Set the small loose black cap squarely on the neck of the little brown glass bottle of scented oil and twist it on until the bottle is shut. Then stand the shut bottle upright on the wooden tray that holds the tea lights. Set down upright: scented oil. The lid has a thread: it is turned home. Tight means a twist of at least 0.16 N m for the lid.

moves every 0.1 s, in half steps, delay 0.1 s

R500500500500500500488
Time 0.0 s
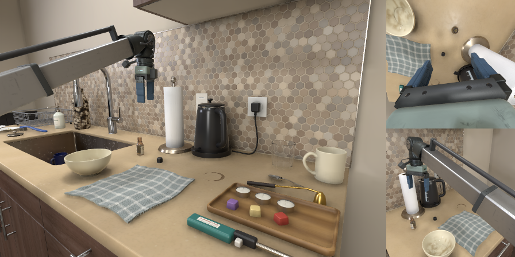C511 R452514472496600505514495599094e442466449

R505508497506494495500
R512520492517482485476
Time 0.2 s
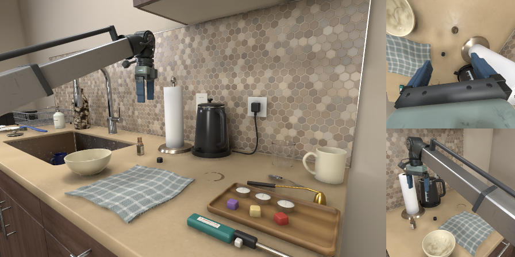C511 R452514472497600507512493599094e441466448

R519534484525468473500
R527546478530458461472
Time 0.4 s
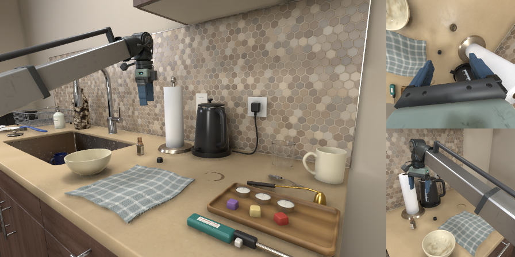C511 R454518470506599516500484599077e438470442

R533560471528448456500
R532570465519440456478
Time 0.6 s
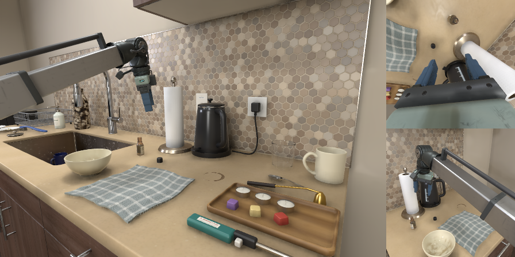C511 R457524467517594529477475594059e435479431

R530578461501434464500
R527590458480430476490
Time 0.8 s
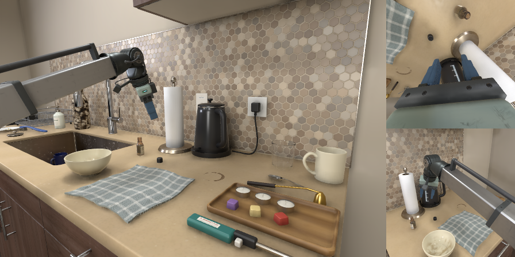C511 R460530464522591535458477588046e434484427

R520594468464430489500
R516598477455430499500
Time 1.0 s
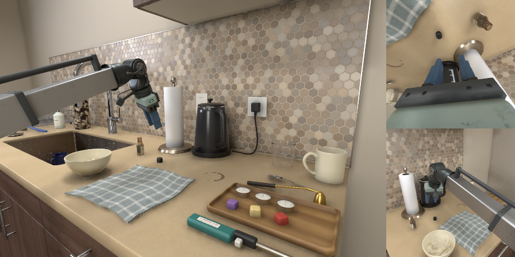C511 R463540460520593531435489575040e436492422

R512594488457434507500
R506588495461440512500
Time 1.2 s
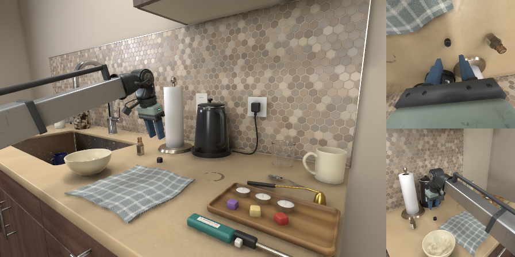C511 R464551458513597519418500557040e441500426

R504570498468454513500
R502544499480470509500
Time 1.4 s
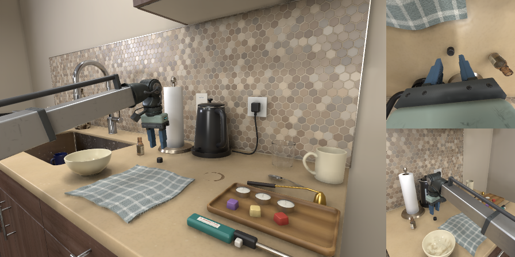C511 R465562457504600506407502535040e448509434

R500524500490482507500
R500514500494490505500
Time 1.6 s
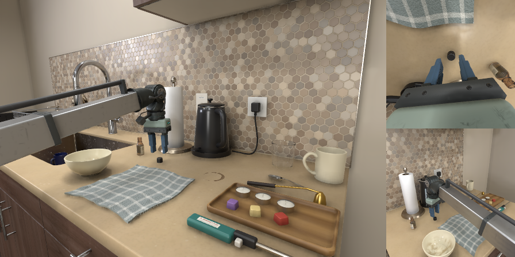C511 R465564457502600502404501529040e449511436

R501508502496496502500
R500504500
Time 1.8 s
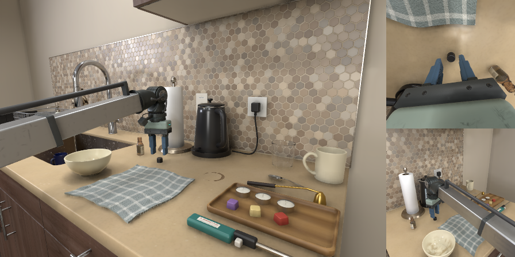C511 R465565458500600500404500526040e451513438

R500502500500500500500
R500500500
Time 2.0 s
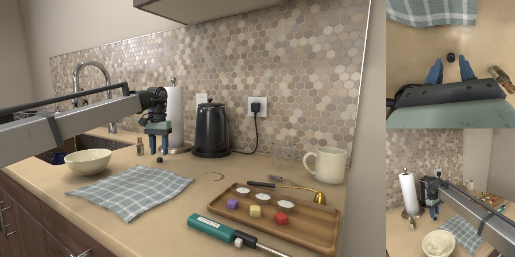C511 R465566457500600500404500526040e451513437

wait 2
R500502500500500500497
R499518503
